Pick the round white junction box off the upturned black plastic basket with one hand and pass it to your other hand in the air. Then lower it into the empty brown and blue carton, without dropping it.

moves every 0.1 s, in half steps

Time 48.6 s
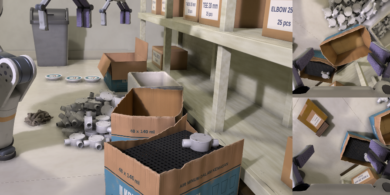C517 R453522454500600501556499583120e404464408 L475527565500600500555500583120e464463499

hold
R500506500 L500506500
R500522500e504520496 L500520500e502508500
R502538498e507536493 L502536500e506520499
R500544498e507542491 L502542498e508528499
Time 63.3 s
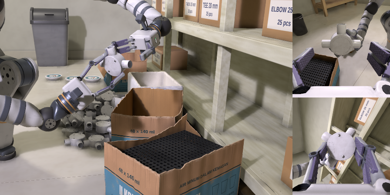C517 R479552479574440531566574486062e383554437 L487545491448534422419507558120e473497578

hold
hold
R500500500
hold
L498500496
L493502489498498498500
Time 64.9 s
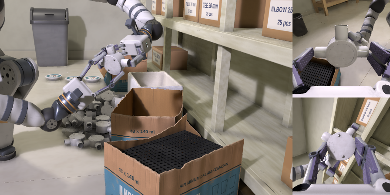C517 R479551479573438529567573488062e383553439 L481549482449535421418509557118e474498576

hold
hold
L502500500500500500494
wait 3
R498500500500500500517
hold
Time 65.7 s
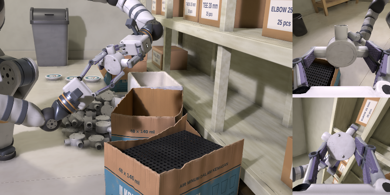C517 R479551479573438529567573488062e383553439 L481549482449535422418508557105e474499576

hold
hold
hold
R500500500
R496504500 L502498504
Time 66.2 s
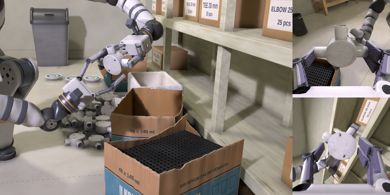C517 R478551479573438529567573488080e383554438 L481549482449535421418509557105e474499576

R490510497 L507494513
R477520491 L517492526502500498500
R464532484 L527490543504502496500
R452542480 L533500560511504489500
R446546478 L536518571520508480500
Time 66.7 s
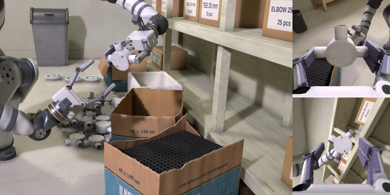C517 R470559476573438529567573488080e378555437 L487548492450542424419510558105e472497579

R444546477500500498540 L535540577532510471500
R446546478 L537558583540514464500
R456538483 L536566585545514461500
R469526488500500500500 L536566585545514459500
R483514494 L536566585545514457500
